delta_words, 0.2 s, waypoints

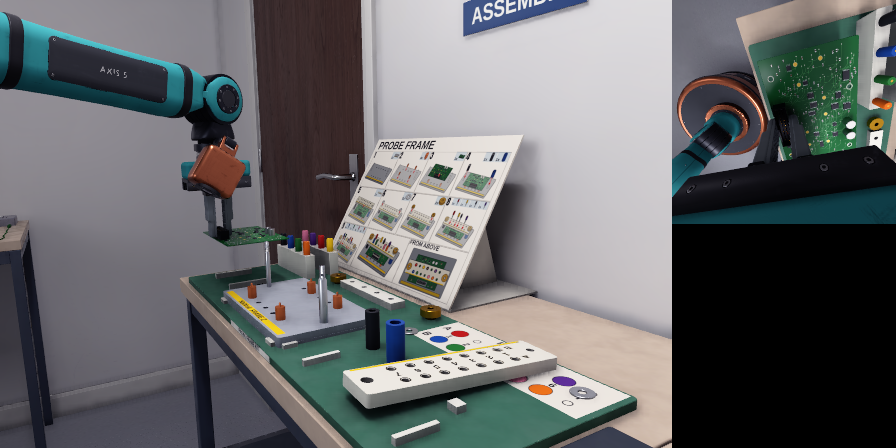R -211 148 912, 0 100 0, 88 0 47, 15. Camera 265, -1 16 99, 100 3 0

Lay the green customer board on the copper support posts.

R right 31 up 14 near 54 tipaway 0 close 15
